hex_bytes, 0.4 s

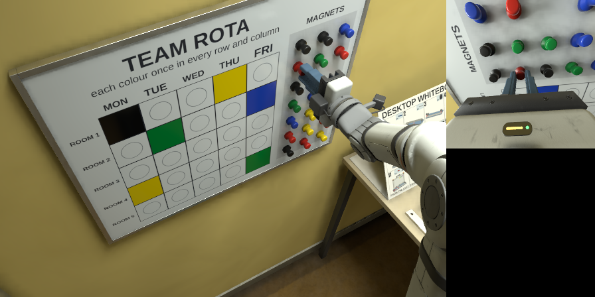R 162 595 691, -46 1 89, 0 100 -1, 19. Camera 1880, -3 78 63, 100 4 0

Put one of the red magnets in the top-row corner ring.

7C77FB670800800800FFF
